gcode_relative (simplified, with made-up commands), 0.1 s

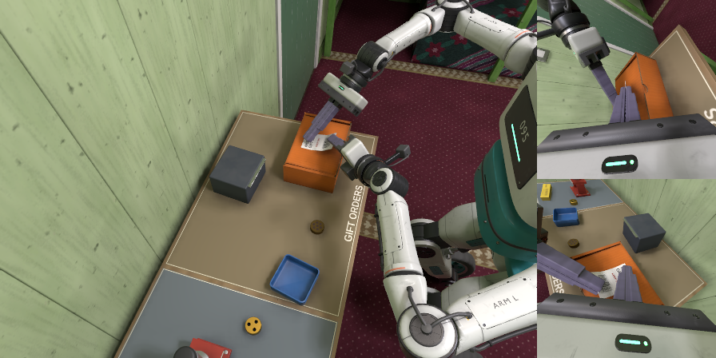R 575 -99 90, 50 58 -64, 76 -65 0, 0. L 507 -92 96, 51 -76 -40, -57 5 -82, 0. Base. Camera 494 585 842, 17 -56 -81, -97 -23 -4

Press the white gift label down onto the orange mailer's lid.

T1 G91 G1 X-0.1 Y0.0 Z-0.9
T2 G91 G1 X0.0 Y0.0 Z0.0 A0.0 B0.0 C0.0 S0.0
